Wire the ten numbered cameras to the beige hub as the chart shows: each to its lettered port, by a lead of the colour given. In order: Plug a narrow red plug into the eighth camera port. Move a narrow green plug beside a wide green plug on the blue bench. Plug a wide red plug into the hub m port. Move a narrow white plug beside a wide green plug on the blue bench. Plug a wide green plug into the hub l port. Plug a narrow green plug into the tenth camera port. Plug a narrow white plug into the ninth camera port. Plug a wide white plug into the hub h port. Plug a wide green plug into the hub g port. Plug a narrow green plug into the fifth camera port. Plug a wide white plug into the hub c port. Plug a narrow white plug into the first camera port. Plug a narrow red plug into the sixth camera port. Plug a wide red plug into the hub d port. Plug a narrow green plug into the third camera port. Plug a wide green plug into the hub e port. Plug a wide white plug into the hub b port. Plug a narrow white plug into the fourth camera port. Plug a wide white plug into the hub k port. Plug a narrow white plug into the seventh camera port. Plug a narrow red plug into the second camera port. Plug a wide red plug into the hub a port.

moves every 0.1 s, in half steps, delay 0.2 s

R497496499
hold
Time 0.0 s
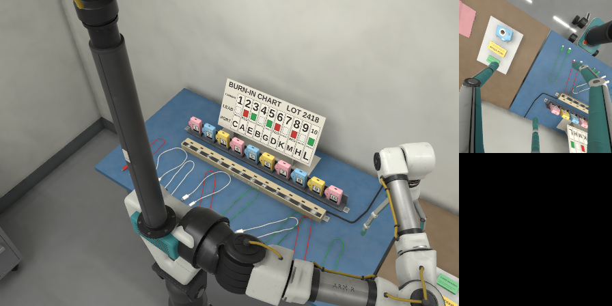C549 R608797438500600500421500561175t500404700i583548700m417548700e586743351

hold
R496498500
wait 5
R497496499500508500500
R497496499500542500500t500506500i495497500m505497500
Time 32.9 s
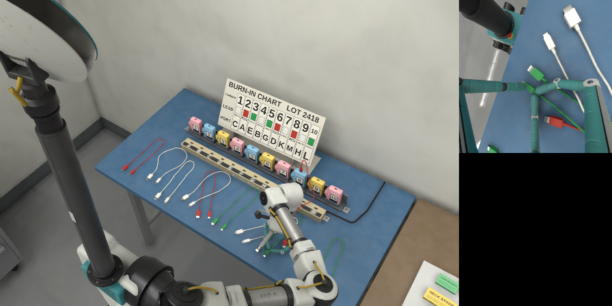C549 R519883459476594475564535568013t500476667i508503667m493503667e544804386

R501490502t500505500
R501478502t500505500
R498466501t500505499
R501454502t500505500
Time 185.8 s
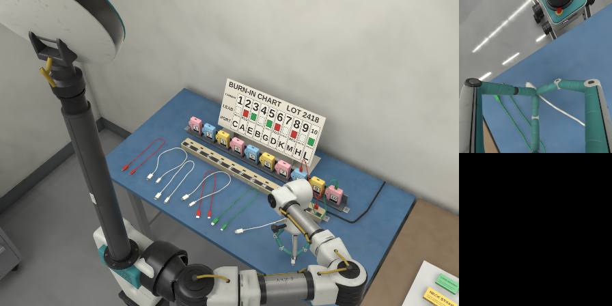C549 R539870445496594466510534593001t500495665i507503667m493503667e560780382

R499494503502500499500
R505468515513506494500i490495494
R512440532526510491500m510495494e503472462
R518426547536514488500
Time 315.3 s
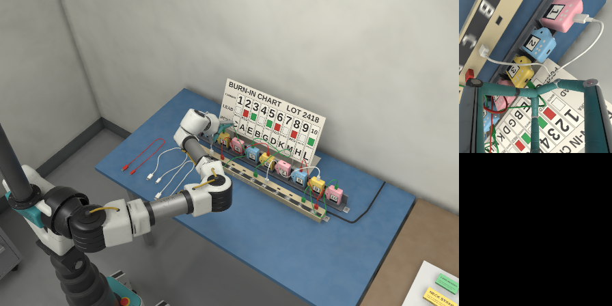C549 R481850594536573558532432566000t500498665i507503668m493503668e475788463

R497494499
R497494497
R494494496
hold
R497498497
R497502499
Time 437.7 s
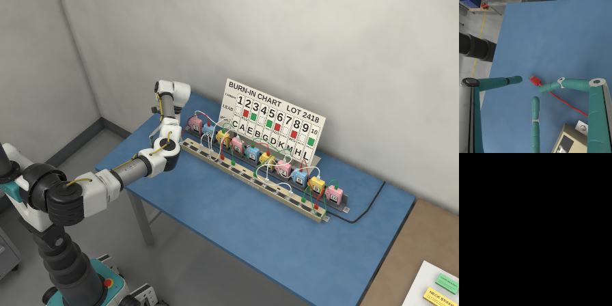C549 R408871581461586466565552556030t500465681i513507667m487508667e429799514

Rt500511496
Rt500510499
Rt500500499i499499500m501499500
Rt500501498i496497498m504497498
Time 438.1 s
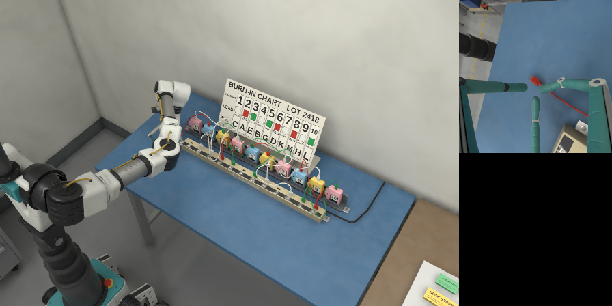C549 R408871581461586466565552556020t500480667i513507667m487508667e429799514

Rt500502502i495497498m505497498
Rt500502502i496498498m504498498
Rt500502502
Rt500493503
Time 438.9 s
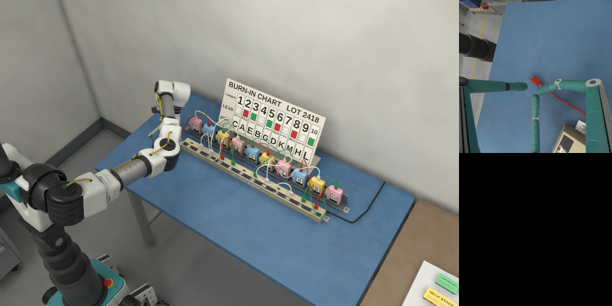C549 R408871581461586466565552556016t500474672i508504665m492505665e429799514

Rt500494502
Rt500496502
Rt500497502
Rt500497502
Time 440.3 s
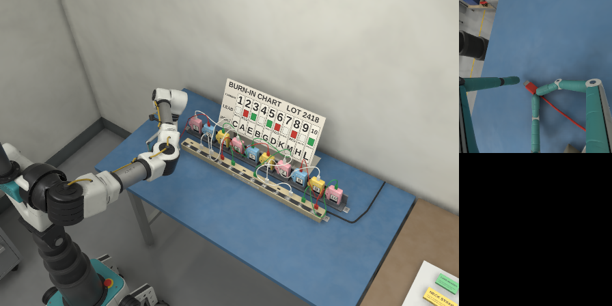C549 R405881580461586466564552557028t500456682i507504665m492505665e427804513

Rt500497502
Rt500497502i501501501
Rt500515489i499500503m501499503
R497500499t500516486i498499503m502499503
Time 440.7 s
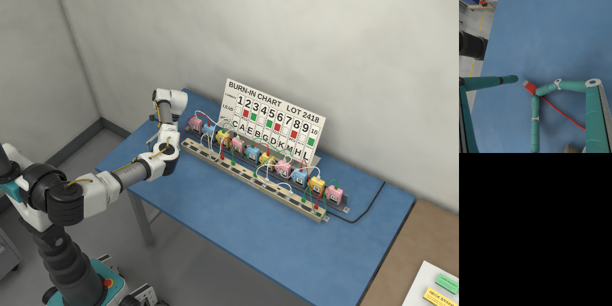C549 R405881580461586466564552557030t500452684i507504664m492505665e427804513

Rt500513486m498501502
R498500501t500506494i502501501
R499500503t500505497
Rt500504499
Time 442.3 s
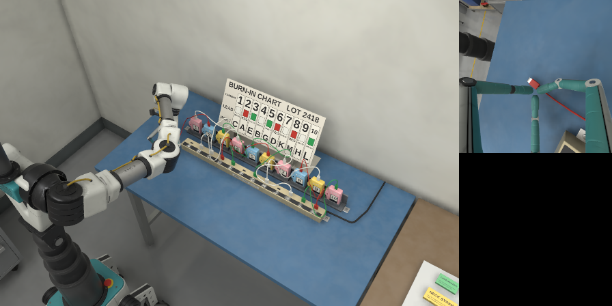C549 R407870582462586466564551557007t500491667i509505668m490505667e428800514

Rt500505500
Rt500501500i498499499m501500500
Rt500502498i495497497m505498498
Rt500502500i497498500m503499500
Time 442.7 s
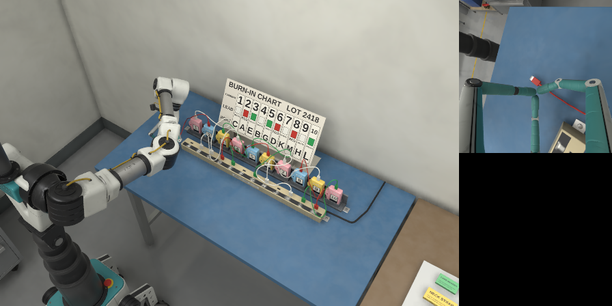C549 R408868582461586466564552557004t500495667i508504667m490505667e428798515

R497502497t500493501i503502501m499501501
R498512496t500490501i506504501m495503501
R502520495e498502501
R500516496
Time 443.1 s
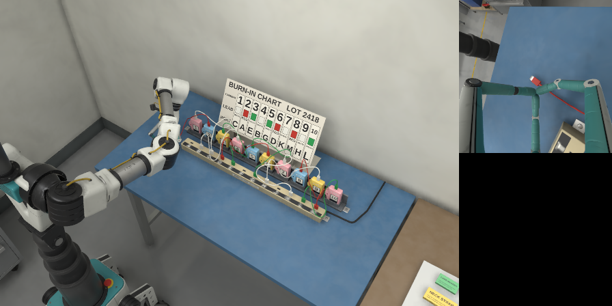C549 R408869582461586466564552557012t500487668i511506668m489506668e428798515

hold
hold
R497498499
hold
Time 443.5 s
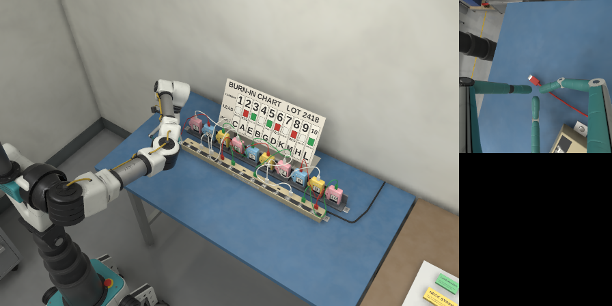C549 R408871582461586466564552557015t500486668i512507668m488507668e428798515

hold
hold
hold
hold
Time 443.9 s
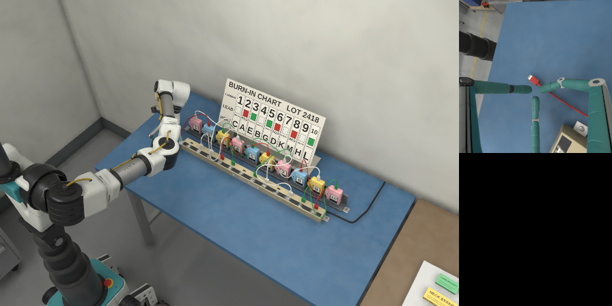C549 R408871582461586466564552557015t500486668i512507668m488507668e428798515

hold
R496496500
hold
hold
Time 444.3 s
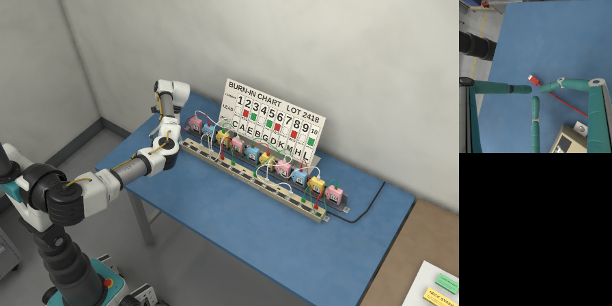C549 R408871582461586466564552557015t500486668i512507668m488507668e428798515

hold
Rt500501503
Rt500502502
Rt500495503
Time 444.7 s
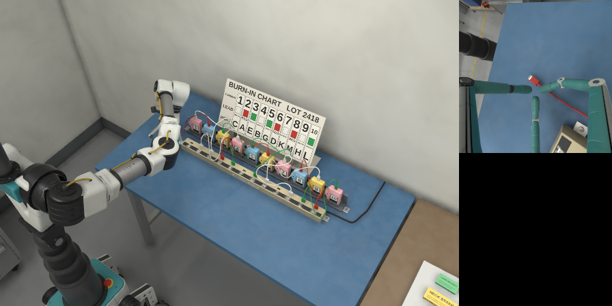C549 R408871582461586466564552557015t500486670i512507668m488507668e428798515

Rt500493504
Rt500492504
Rt500492503
Rt500492503
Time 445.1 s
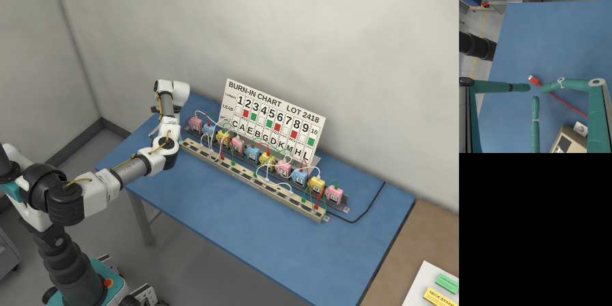C549 R408871582461586466564552557019t500480674i512507668m488507668e428798515

Rt500492503
Rt500492503
Rt500492502
Rt500492502
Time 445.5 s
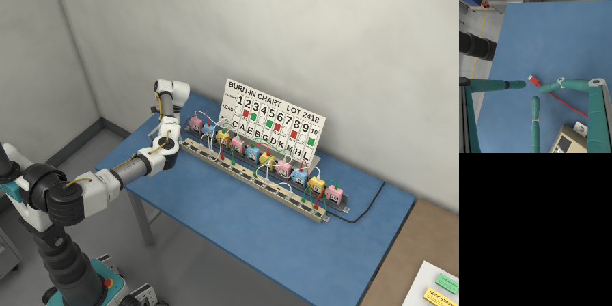C549 R408871582461586466564552557027t500468678i512507668m488507668e428798515

Rt500493502
Rt500494502
R497504497501500497500t500495502
R484534488510504487500t500496502
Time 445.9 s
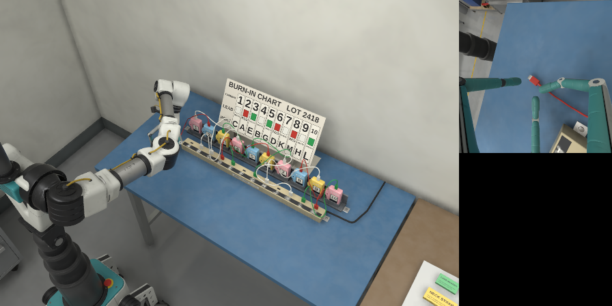C549 R408871582462586466564552557034t500459680i512507668m488507668e428798515

R471564478517506479500t500497502
R470564476516504482500t500497502
R481544487t500497502
R490520498t500496502
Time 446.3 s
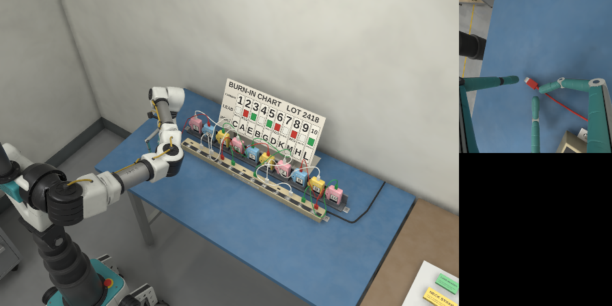C549 R405881579470592473570540560037t500454683i512507668m488507668e433804507

R496506500502502499500t500496502
Rt500496501
R497502499500500500500t500496502
Rt500496502
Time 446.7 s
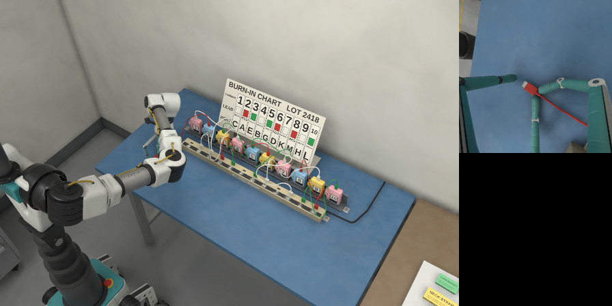C549 R405882579470592475570539560039t500449685i512507667m488507667e434805506

Rt500496502i501501501m499501501
Rt500518493i498499501m502499501
R497500499t500522486i496498501m504498501
R497498499t500518486
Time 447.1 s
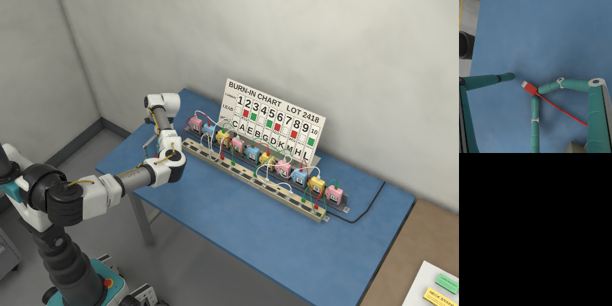C549 R405882580470592475570539560038t500450686i511506667m488506667e434805506

R500498500t500508488i496498501m504498501
Rt500505493i496498500m505498500
Rt500505496i500501500m501501500
R500500500
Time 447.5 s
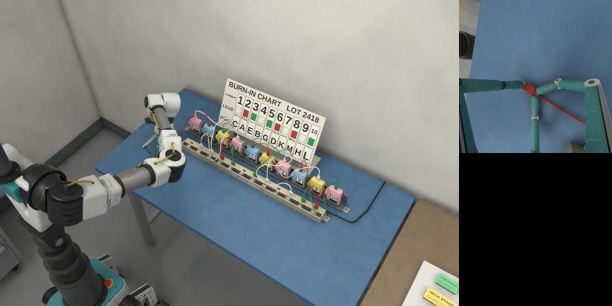C549 R405882580470592474570539560017t500471668i507503668m492503668e433805507

Rt500505500
R501498502t500505500m500501500
R499494503t500505500
R498488501t500505500
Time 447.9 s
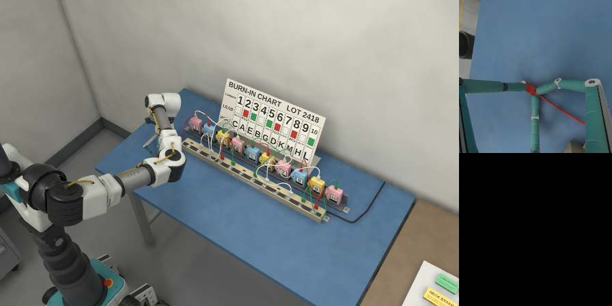C549 R405882580470592474570539560015t500476667i508504667m492504667e433805507

R498478501t500505500
R500466500t500505500
R503456503t500505500
R504448505t500505501
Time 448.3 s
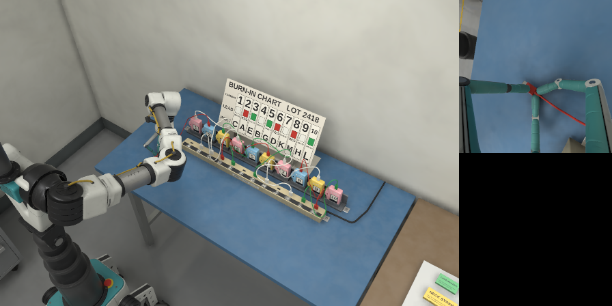C549 R405879580470592474570539560011t500483667i508505668m492505668e434804507

R508448508t500505501
R508450509t500500499m501499499
R505466507t500502498i495497498m505497497
R502482504t500504496i492496495m509495494
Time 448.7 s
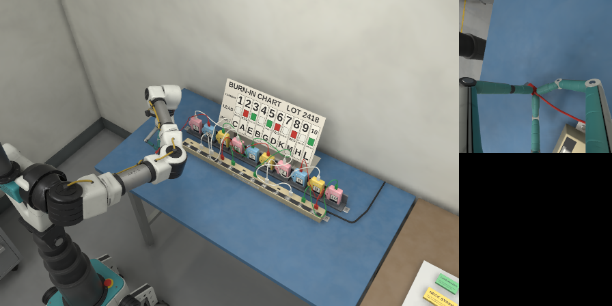C549 R407870582470592475570539560008t500487667i508505668m491505668e435800508

Rt500507496i490495494m511494494
Rt500507496i491496495
hold
hold
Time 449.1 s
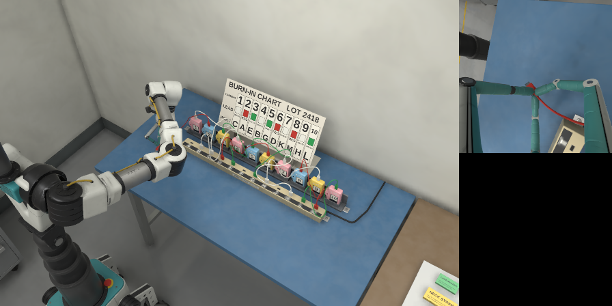C549 R408869582470592474570539560003t500491664i505501665m492505668e435799508

Rt500502500i495499498m509495495
hold
hold
R490524493
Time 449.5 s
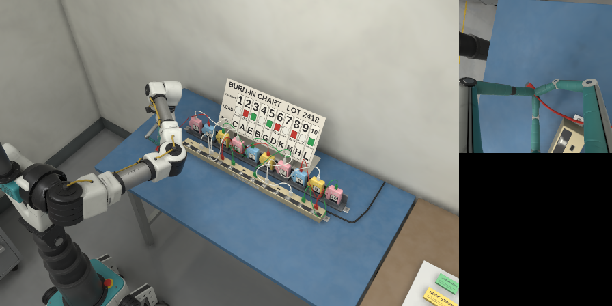C549 R408869582470592474570539560002t500491664i505501666m492505669e435799508

R484548489e497520493
R483560486
R486550489
R489536490
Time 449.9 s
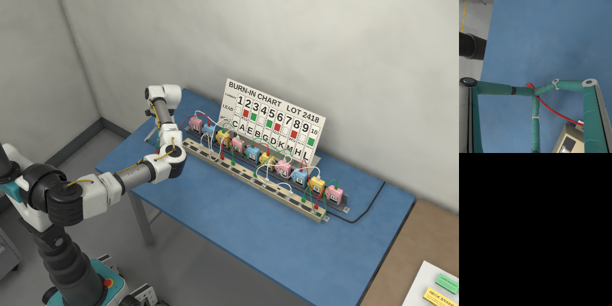C549 R406877580470592474570540560002t500491664i505501666m492505669e434802507

R490524493
R494514496
Rt500503499i493498497m509493493
Rt500504499i492497496m510493492
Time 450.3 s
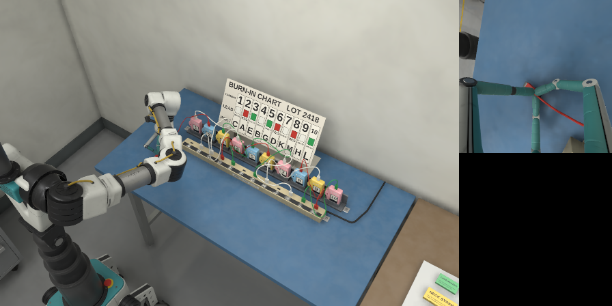C549 R405881579470592474570540560002t500492664i506502666m493506669e434804506

R495500498i491496496m511492492
hold
hold
R497498499t500502500i495499497m507495493
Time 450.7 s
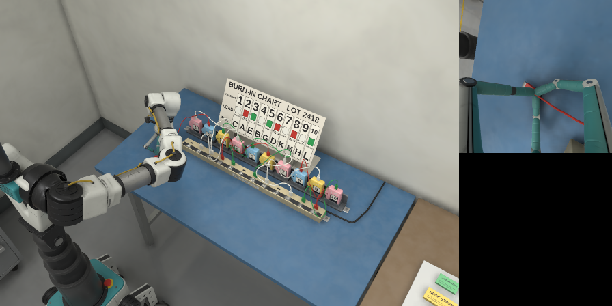C549 R405881579470592474570540560002t500492664i506502666m493505669e434805506

Rt500497502i502502499m500499496
R497496499t500494503i506505501m495501498
Rt500493504i507506502m494502499
R497494499i506505502m495502500
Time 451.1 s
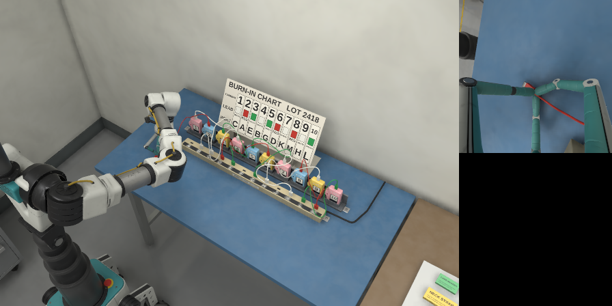C549 R405881579470592474570540560010t500487666i509505666m490506667e434805506

R498490501t500499501i502502501m498501500
R504476505
R512462508i499499500
R516456511
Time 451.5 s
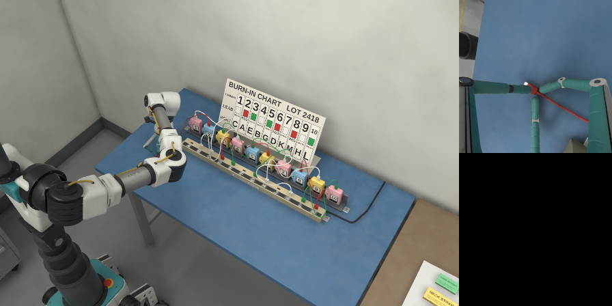C549 R405879580470592474570539560017t500485668i513508668m487507667e434804506

R515460509
R509474505
hold
hold
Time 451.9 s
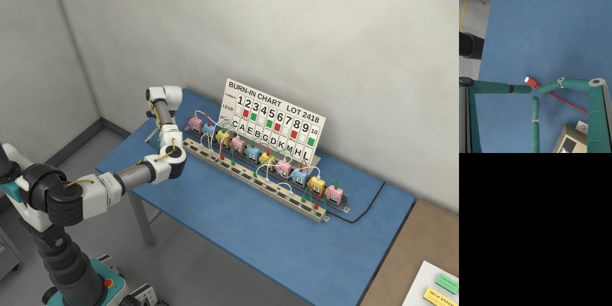C549 R408873581470592474570539560016t500485668i512507668m487507667e435801508

hold
hold
hold
hold
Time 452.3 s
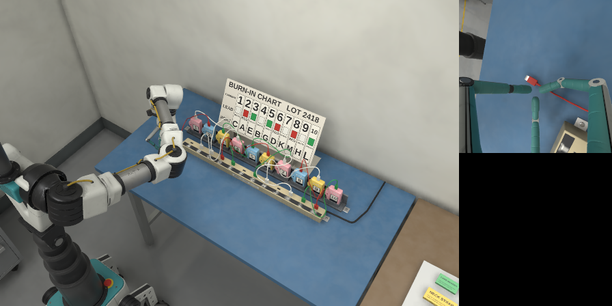C549 R408873581470592474570539560016t500485668i512507668m487507667e435800508

hold
hold
hold
hold
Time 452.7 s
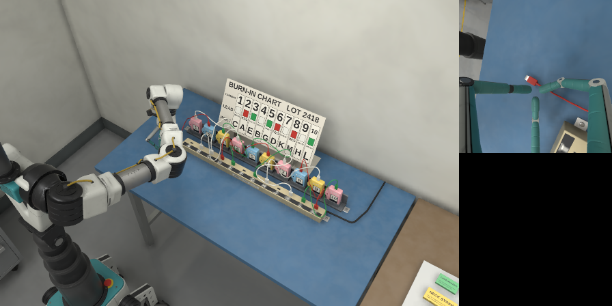C549 R408873581470592474570539560016t500485668i512507668m487507667e435800508

Rt500502502
hold
Rt500498503
Rt500493503
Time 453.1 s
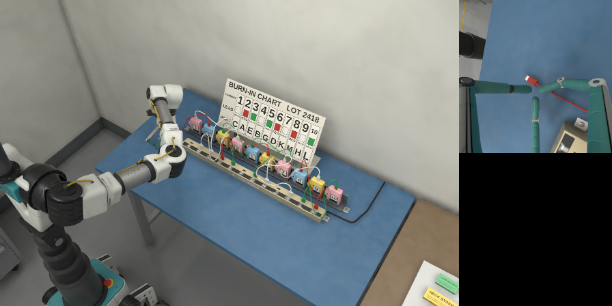C549 R408873581470592474570539560015t500487669i512507668m487507667e435800508

Rt500493503
Rt500492503
Rt500492503
Rt500492503
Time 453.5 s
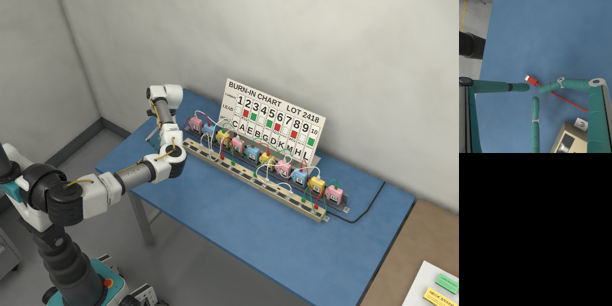C549 R408873581470592474570539560021t500479673i512507668m487507667e435800508

Rt500492502
Rt500492502
Rt500492502
Rt500494502
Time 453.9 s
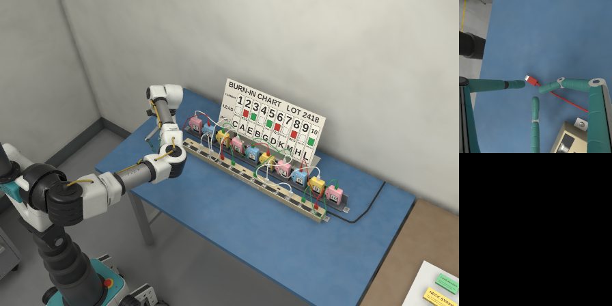C549 R408873581470592474570539560029t500466677i512507668m487507667e435800508

Rt500495502
R495502498t500496502
R485528491503492497500t500497502
R474554485505484496500t500497502
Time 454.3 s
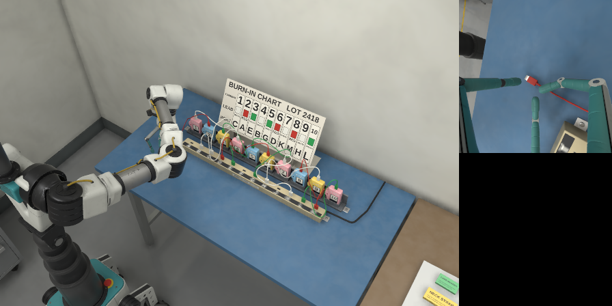C549 R408873581470592474570539560033t500460680i512507668m487507667e435800508

R477556486505486496500t500497502
R486540493t500496502
R495518498t500496502
Rt500496502
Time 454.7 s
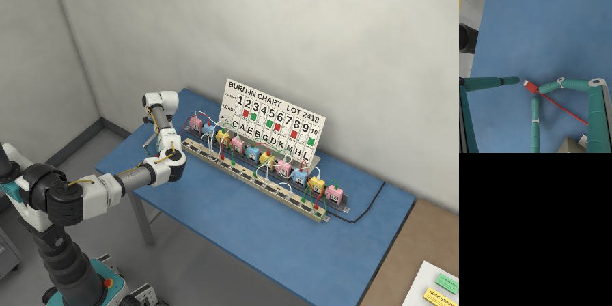C549 R405882579474593475566536566036t500455682i512507667m487507667e434805506

Rt500496502
Rt500496502
Rt500496502
Rt500516493i498499501m502499501
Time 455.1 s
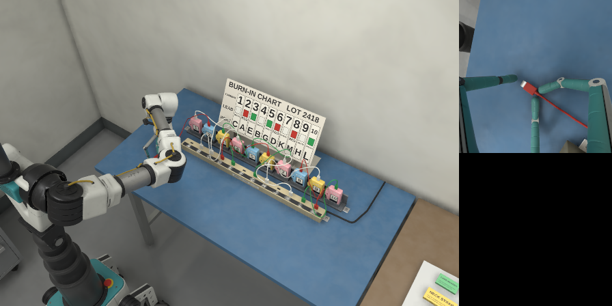C549 R405883580474593475566536566040t500449685i512506667m487507667e434805506

R497498499t500519486i496498501m504498501
R497496499t500516486
R498496501t500507490i496498500m504498500
Rt500505495i495498500m505498500
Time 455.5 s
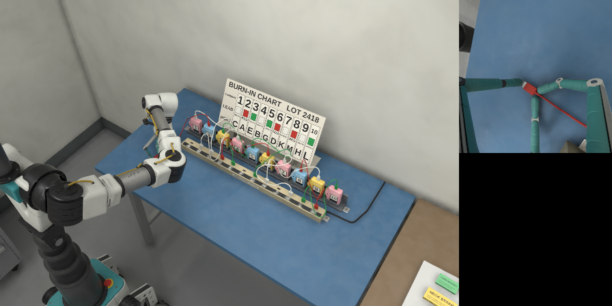C549 R405882579474593475566536566022t500468672i509505668m490505667e434805506

R501498502t500504498i495498500
Rt500505500i500500499m500501500
Rt500505500i500501499
R500498500t500505500
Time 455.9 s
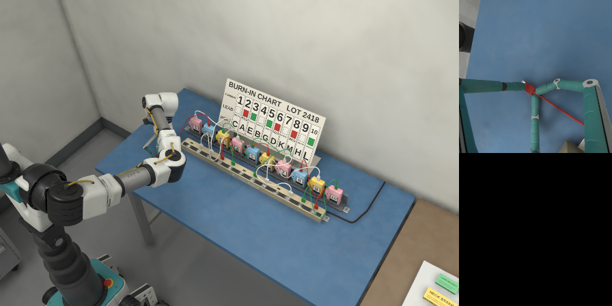C549 R405882580474593475566536566015t500474668i507503669m492503668e433805507

R498494501t500505500
R498488501t500505500e502488504
R498478501t500505500
R501466502t500505500
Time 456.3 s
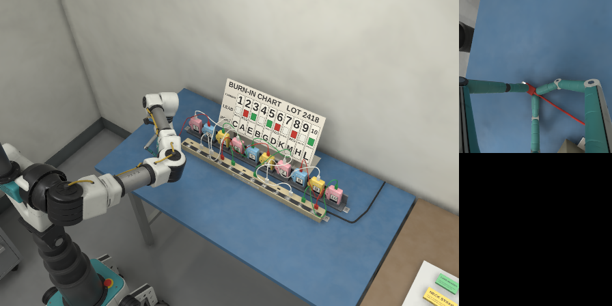C549 R406881580474593475566536566012t500482668i507504668m491505668e433805507

R502456504t500505500
R504448505t500505500
R506446508t500505500
R509450511t500505500
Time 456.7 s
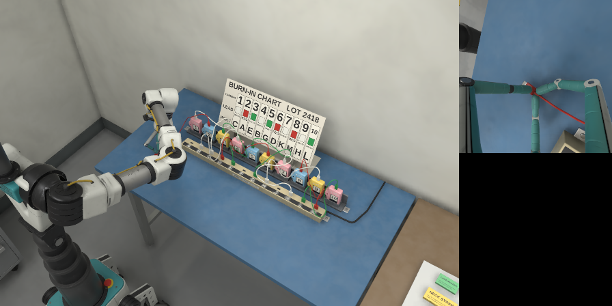C549 R406874581474593475566536565007t500488668i507504668m491505668e435801507

R506466508t500505500
Rt500505500
Rt500505500
Rt500502498i496497498m504497498
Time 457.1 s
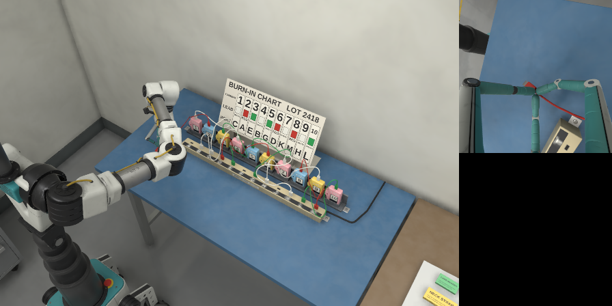C549 R408869582474593475566536566003t500495668i507504668m492505668e435798508

Rt500505496i492495495m509495495
Rt500507495i489493494m511493494
Rm509495495
R497500499t500506496
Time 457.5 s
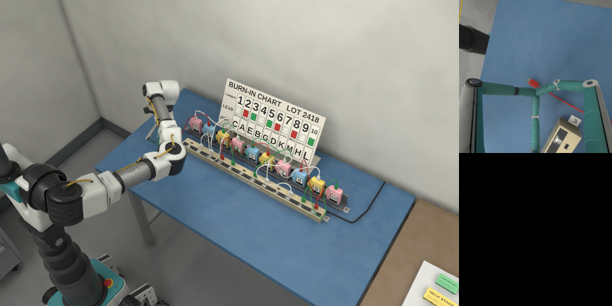C549 R408869582474593475566536566000t500496666i505503667m495503666e435798508

R498514496t500502498i495497497m504497497
R499526494t500495499i503502499m497502499
R499524494t500490501i508505501m493504501
Rt500491501i508505501m493505501
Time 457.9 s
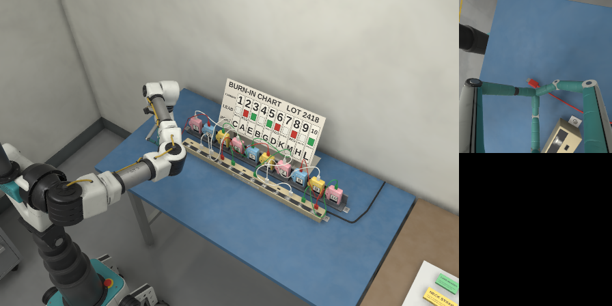C549 R408872582474593475566536566001t500493666i506504666m493504666e435799508

hold
Ri502500501m498501501
hold
hold
